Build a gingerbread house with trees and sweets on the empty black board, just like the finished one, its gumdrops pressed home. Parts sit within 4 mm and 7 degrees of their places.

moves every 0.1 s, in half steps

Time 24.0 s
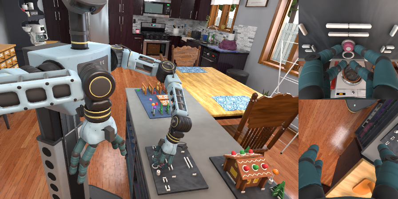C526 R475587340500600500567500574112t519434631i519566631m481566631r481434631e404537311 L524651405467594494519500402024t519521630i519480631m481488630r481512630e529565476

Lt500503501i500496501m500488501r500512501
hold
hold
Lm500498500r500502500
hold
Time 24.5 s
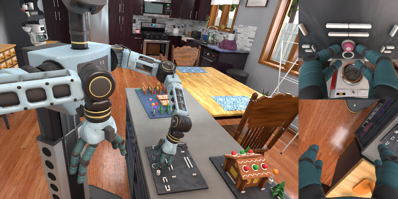C526 R475587340500600500567500574112t519434631i519566631m481566631r481434631e404537311 L524651405467594494519500402029t519522631i519477631m481478631r481522631e529565476

L498482504
L498458504t500502500i500499500m500498500r500502500
L496432518500498500500
L496416540500496500500
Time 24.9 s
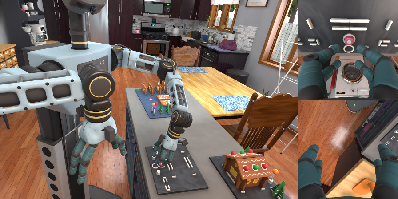C526 R475587339500600500567500574112t519434631i519566631m481566631r481434631e404537311 L524644406467594493519500402031t519524631i519477632m481477631r481523631e530562478

L495426576500494500500
L493450611499492502500
L493472637499490502500
L492486649501488503500
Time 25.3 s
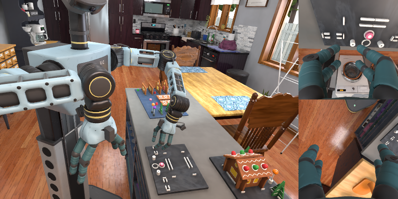C526 R475587340500600500567500574112t519434631i519566631m481566631r481434631e404537311 L524636423468594491524499403032t519524631i519476632m481476631r481524631e530555495

L490488653501488503500
L488490652501488503500e450484640
L488490652502488501500
L488490652504486502500
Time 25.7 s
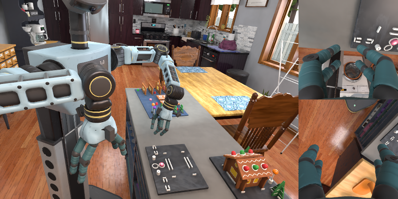C526 R475587340500600500567500574112t519434631i519566631m481566631r481434631e404537311 L523634448469594488531499405032t519524631i519476632m481476631r481524631e522552519

L488490652504488502500
L489490650501488503500
L488492652501488503500
L489492650502488501500
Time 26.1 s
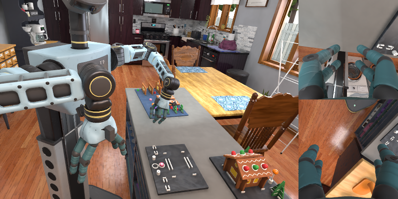C526 R475587340500600500567500574112t519434631i519566631m481566631r481434631e404537311 L521632472469594486538499408032t519524631i519476632m481476631r481524631e505553540

L489490650504488502500
L489490650504488502500e366524562
L488490652504488502500
L488490652502488501500
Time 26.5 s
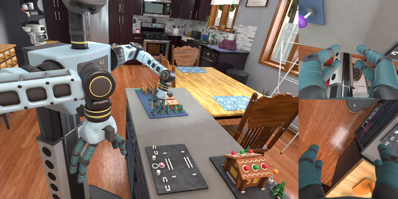C526 R475587340500600500567500574112t519434631i519566631m481566631r481434631e404537311 L520630496470594484545499411032t519524631i519476632m481476631r481524631e483556551

L488490652502488501500
L488490652502488501500
L488490652503488503500e423510506
L488490652503488503500e436506503
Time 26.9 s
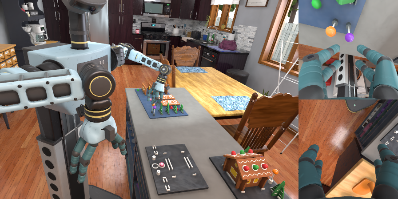C526 R475587340500600500567500574112t519434631i519566631m481566631r481434631e405537311 L519629521471594482551499414032t519524631i519476632m481476631r481524631e466559554

L489490650502488501500e450504500
L489490650502486501500e463502499
L488490652502486501500e472502499
L488490652502488501500e489500500
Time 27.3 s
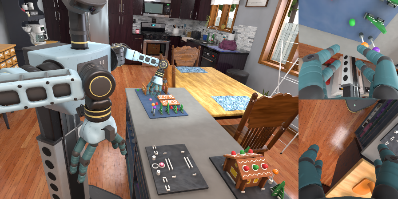C526 R475587340500600500567500574112t519434631i519566631m481566631r481434631e405537311 L518627545472594479558499418032t519524631i519476632m481476631r481524631e458559554

L488492652502488501500e506498501
L489494650502488501500e515496500
L490518639502488501500e530496500
L490550622503490499500e546504500
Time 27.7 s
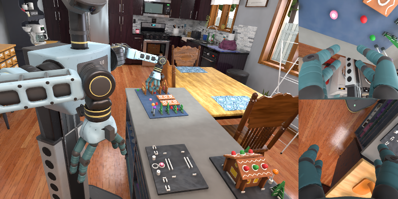C526 R475587340500600500567500574112t519434631i519566631m481566631r481434631e405537311 L516628569474594476564498423032t519524631i519476632m481476631r481524631e461559554

L493576591504494500500e554506497
L495588557e550512496
L496578529
L497560512
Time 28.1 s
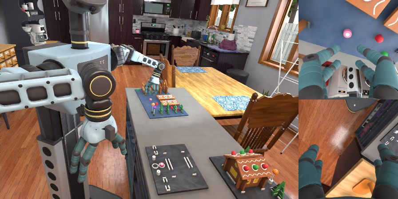C526 R475587340500600500567500574112t519434631i519566631m481566631r481434631e404537311 L516641578474594477565499424032t519524631i519476632m481476631r481524631e469561554

L498536506
hold
hold
hold
hold
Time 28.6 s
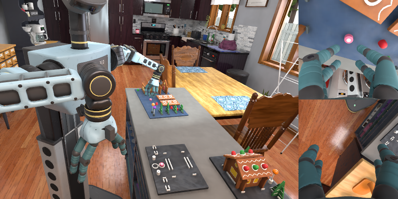C526 R475587340500600500567500574112t519434631i519566631m481566631r481434631e405537311 L516645578474594478565500424032t519524631i519476632m481476631r481524631e471561554

hold
hold
L497498497
hold
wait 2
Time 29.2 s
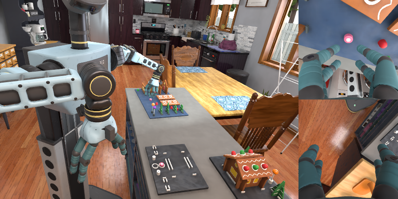C526 R475587340500600500567500574112t519434631i519566631m481566631r481434631e405537311 L516645578474594478565500424032t519524631i519476632m481476631r481524631e471561554

L498516499500498500500
L498534499
L498542499
L498536499
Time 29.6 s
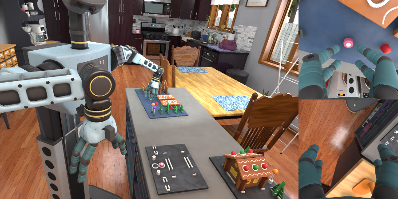C526 R475587340500600500567500574112t519434631i519566631m481566631r481434631e405537311 L516650578474594477565500424032t519524631i519476632m481476631r481524631e473562553

L500522500
hold
hold
Lt500494500i500506500m500505500r500495500
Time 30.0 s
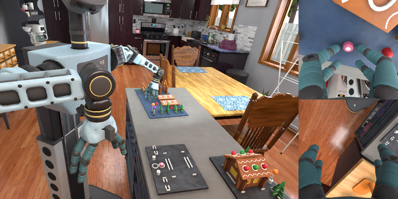C526 R475587340500600500567500574112t519434631i519566631m481566631r481434631e405537311 L516652578474594478566500424032t519524631i519476631m481476631r481524631e475562553

hold
Lt500494500m500505500r500495500
Lt500494500i500506500m500505500r500495500
Lt500494500i500506500m500505500r500495500
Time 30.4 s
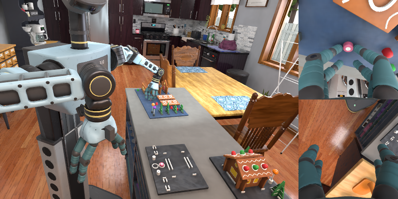C526 R475587340500600500567500574112t519434631i519566631m481566631r481434631e405537311 L516652578474594478566500424018t519516631i519482632m481482631r481518631e475562553

Lt500494500i500506500m500505500r500495500
Lt500499499i500502499m500505500r500495500
Lt500500499m500505500r500495500
Lm500505500r500495500
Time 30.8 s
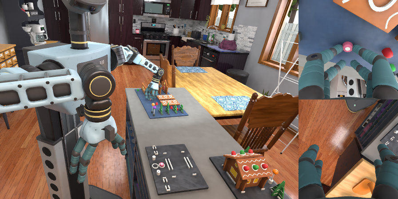C526 R475587340500600500567500574112t519434631i519566631m481566631r481434631e405537311 L516652578474594478566500424017t519515631i519482631m481488631r481512631e475562553

Lm500505500r500495500
Li500501500m500505500r500495500
Lm500505500r500495500
Lt500498499i500503499m500502499r500498499
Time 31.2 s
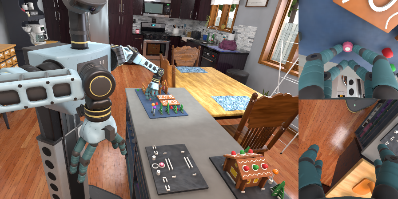C526 R475587340500600500567500574112t519434631i519566631m481566631r481434631e405537311 L516652578474594478566500424017t519515631i519482631m481493631r481507631e475562553

Lt500495498i500509497m500506497r500494497
Lt500491497i500515495m500511494r500489494
Lt500491497i500516494m500513493r500487493
Lt500492497i500513495m500510495r500490495
Lt500496499i500508498m500505498r500495498
Lt500497499i500507498m500504498r500496498
hold
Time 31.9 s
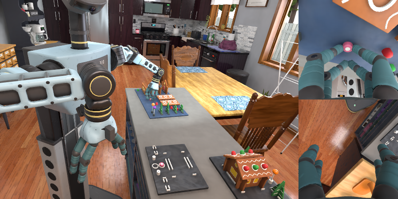C526 R475587340500600500567500574112t519434631i519566631m481566631r481434631e405537311 L516652578474594478566500424015t519515631i519483631m481494630r481506630e475562553

hold
L498482499
L498462499
L496428498e459492508
L495398496t500495499m500505498r500495498e452488510
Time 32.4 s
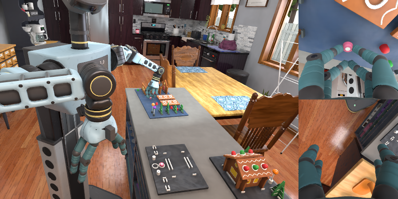C526 R475587340500600500567500574112t519434631i519566631m481566631r481434631e405537311 L516647578474594478565500424015t519515631i519483631m481494630r481506630e472561553

L496376485t500494498i500509497m500507497r500493497e444484508
L495372465i500511496m500508496r500492496e445484507
L497400431t500493497i500512495m500510495r500491495
L497434396t500492497i500514495m500511495r500489495
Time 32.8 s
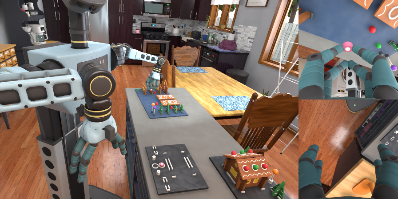C526 R475587340500600500567500574112t519434631i519566631m481566631r481434631e405536311 L516628573475594478565500424015t519514631i519484631m481494630r481506630e462559554

L498470370t500491496i500515494m500512494r500488494e457502499
L499492356e470506498
L497504351e481506498
L498508349e492506499
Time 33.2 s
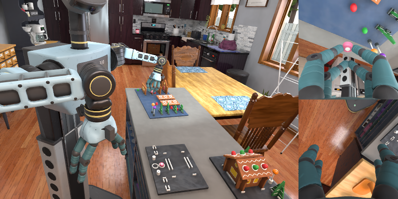C526 R475587340500600500567500574112t519434631i519566631m481566631r481434631e405537311 L517625551475594479565501424014t519514630i519484631m481494630r481506630e456559554

L498510349e504504500
L498510349e513504501
L498510349e528502501
L498510349e540498502
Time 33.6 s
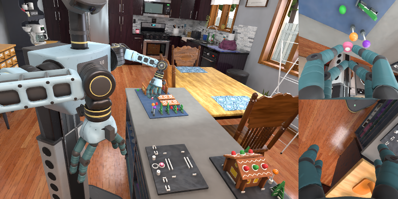C526 R475587340500600500567500574112t519434631i519566631m481566631r481434631e405537311 L517627527474594479565501424014t519514630i519484631m481494630r481506630e458560554

L498510349e556498501
L496510348e571494498
L498508349e583494495
L497508351
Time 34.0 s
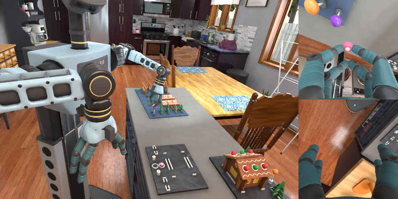C526 R475587340500600500567500574112t519434631i519566631m481566631r481434631e405537311 L517629503474594479565501424014t519514630i519484631m481494630r481506630e469559554

L497510351
L496510350
L496510350
L496510350
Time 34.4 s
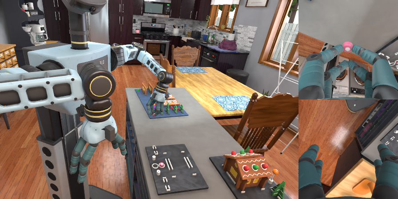C526 R475587340500600500567500574112t519434631i519566631m481566631r481434631e405537311 L517630479474594479565501424014t519514630i519484631m481494630r481506630e489555549

L496510350e641476415
L496510350e633476399
L497510351e624478386
L497508351e610486373
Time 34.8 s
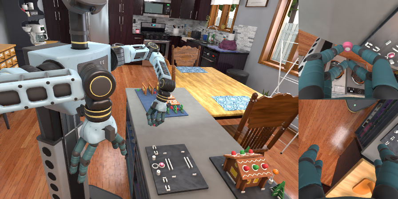C526 R475587340500600500567500574112t519434631i519566631m481566631r481434631e405537311 L517632454474594479565501424014t519514630i519484631m481494630r481506630e511552534

L497508351e594492369
L497510351e579502364
L497510351e565510356
L497510351e551510358
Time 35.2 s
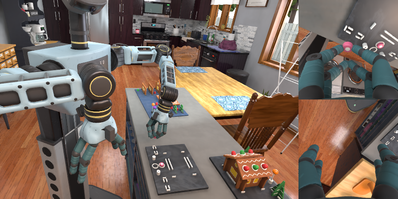C526 R475587340500600500567500574112t519434631i519566631m481566631r481434631e404537311 L518634430474594479565501424014t519514630i519484631m481494630r481506630e526551511

L497516352
L498526359
L497544387
L498560420
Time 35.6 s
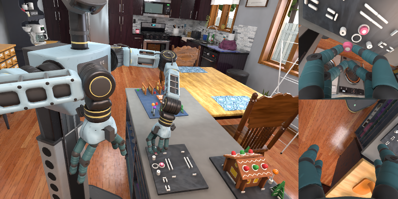C526 R475587339500600500567500574112t519434631i519566631m481566631r481434631e404537311 L518638407473594479565501424014t519514630i519484631m481494630r481506630e531555489

L497560457
L500548480
L500530496
hold
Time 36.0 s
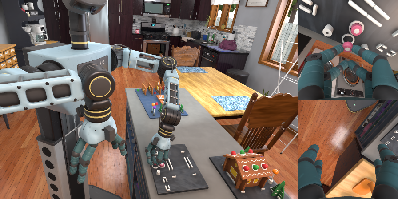C526 R475587340500600500567500574112t519434631i519566631m481566631r481434631e404537311 L518647401474594478565501424014t519514630i519484631m481494630r481506630e530561482

Lt500495499i500511496m500508497r500493497
Lt500497500i500507498m500504499r500496499
hold
Lt500496499
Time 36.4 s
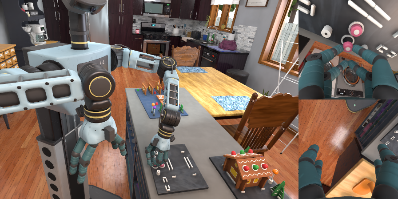C526 R475587339500600500567500574112t519434631i519566631m481566631r481434631e404537311 L518647401474594478566500424015t519515631i519484631m481494630r481506630e530561482

hold
hold
L500500504
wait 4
L498500504498500499500
L498500504497500501500
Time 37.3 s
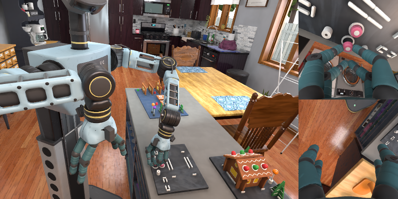C526 R475587340500600500567500574112t519434631i519566631m481566631r481434631e404537311 L518648402474594477566500424015t519515631i519484631m481494631r481506630e530561482

L498502504496500500500
L498502504496500500500
L498506504
L498508504
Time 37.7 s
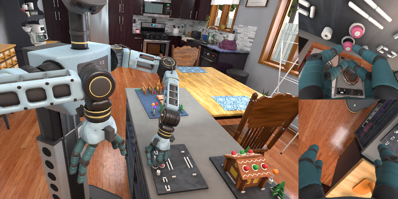C526 R475587340500600500567500574112t519434631i519566631m481566631r481434631e404537311 L518648402474593476565498424015t519515631i519484631m481494631r481506630e530562483

L499512502
L499512502
L499512502
L498512504
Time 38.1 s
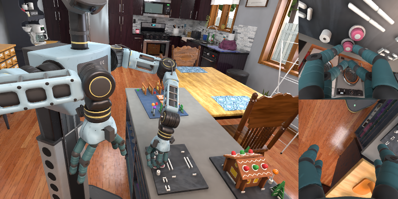C526 R475587340500600500567500574112t519434631i519566631m481566631r481434631e404537311 L518650402474593476566498424015t519515631i519484631m481494631r481506630e530563483

hold
hold
L499498502t500494498i500508497m500507497r500493497
hold
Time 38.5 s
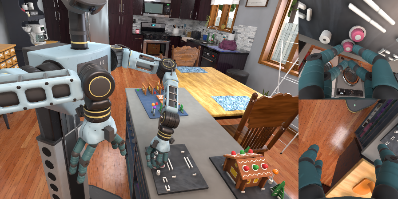C526 R475587340500600500567500574112t519434631i519566631m481566631r481434631e404537311 L518651402474594476566498424015t519515631i519484631m481494631r481506630e530563483

hold
hold
hold
hold
Lt500497498i500505498m500504498r500496498
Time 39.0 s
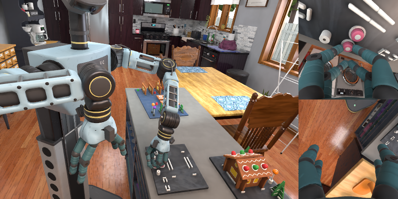C526 R475587340500600500567500574112t519434631i519566631m481566631r481434631e404537311 L518651402474593476566498424015t519515631i519483631m481494631r481506630e530563483

L498498504t500499500i500501500m500501500r500499500
Lt500502500i500498500m500498500r500502500
Lt500504500i500496500m500496500r500504500
Lt500509500i500491500m500486500r500514500
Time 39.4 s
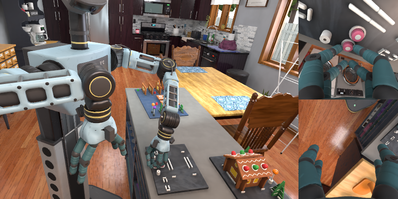C526 R475587340500600500567500574112t519434631i519566631m481566631r481434631e404537311 L518651402474593475566498424021t519518631i519480631m481491631r481509631e530563483

Lm500486500r500514500
Lt500504500i500497500
Li500502500
Lt500499500
Li500502500
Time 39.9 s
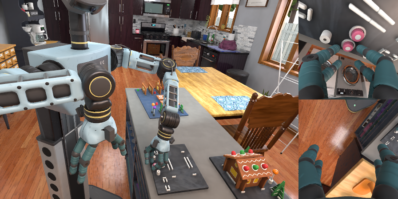C526 R475587340500600500567500574112t519434631i519566631m481566631r481434631e404537311 L518650402474593476566498424030t519523631i519477631m481478631r481522631e530563483

L499486502m500499500
L499464502
L498446519501498498500t500502500i500498500m500498500r500503500
L500438550503498497500m500498500
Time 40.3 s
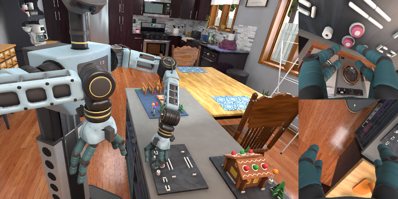C526 R475587339500600500567500574112t519434631i519566631m481566631r481434631e404537311 L518646402475594476566498425030t519523631i519477631m481477631r481522631e530560485

L500448585504496495500
L502462616507496494500
L500478635509494493500
L501484644512494492500
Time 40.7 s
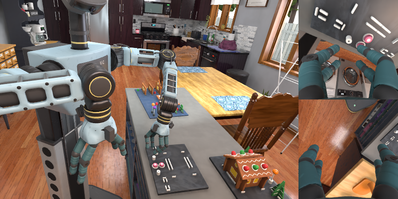C526 R475587340500600500567500574112t519434631i519566631m481566631r481434631e404537311 L518639418479595478568498426033t519525631i519476631m481476631r481525631e529554500

L500488646512494492500e461472620
L499488648512494492500e449476622
L500488646511494494500e433494628
L499488648512494492500e417510630
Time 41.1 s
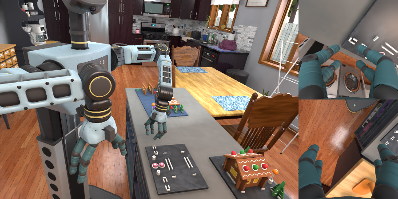C526 R475587340500600500567500574112t519434631i519566631m481566631r481434631e404537311 L519637442484597482570498429033t519525631i519475631m481476631r481525631e521550521

L500490646512496492500e400522624
L499490648512496492500e386524616
L499490648514494493500
L499490648512494492500
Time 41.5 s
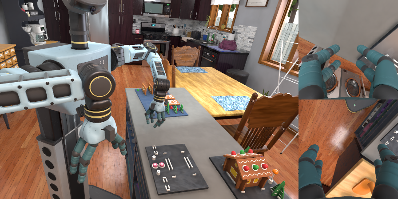C526 R475587340500600500567500574112t519434631i519566631m481566631r481434631e404537311 L519635466489599487572499431033t519525631i519475631m481476631r481525631e503554541

L500488646512494492500
L500488646513494490500
L499490648515494491500
L499490648515494491500
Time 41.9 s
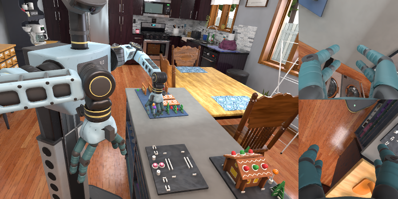C526 R475587340500600500567500574112t519434631i519566631m481566631r481434631e404537311 L520633490495600492575499434033t519525631i519475631m481476631r481525631e479557553

L500490640514494493500e377510516
L499490622511494494500
L499492598509496495500
L498496571508498497500
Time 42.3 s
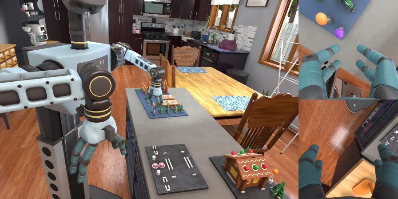C526 R475587340500600500567500574112t519434631i519566631m481566631r481434631e405537311 L520632510499600497577499436033t519525631i519475631m481476631r481525631e461558555

L497498547
hold
hold
hold
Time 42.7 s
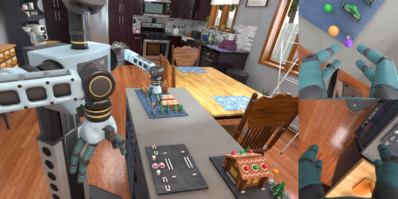C526 R475587340500600500567500574112t519434631i519566631m481566631r481434631e405537311 L520632516500600500577500436033t519525631i519475631m481476631r481525631e457557554

L499498502
hold
L500502500
L498518499
L497536497501498498500
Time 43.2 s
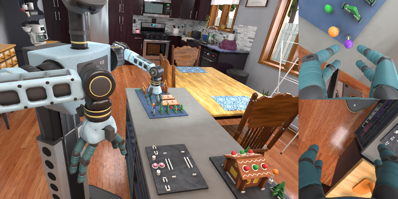C526 R475587340500600500567500574112t519434631i519566631m481566631r481434631e405537311 L520633516500600500577500436033t519525631i519475631m481476631r481525631e458557555

L496542498e513504499
L498538499e511506500
L497524501
hold
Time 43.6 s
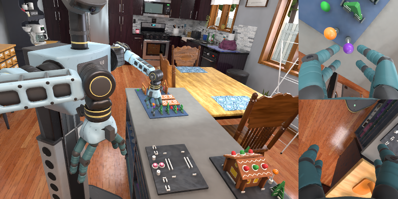C526 R475587340500600500567500574112t519434631i519566631m481566631r481434631e405537311 L520639516500600500578500437033t519525631i519475631m481476631r481525631e460558555

hold
Lt500495500i500505500m500505500r500496500
hold
Lt500495500i500505500r500496500
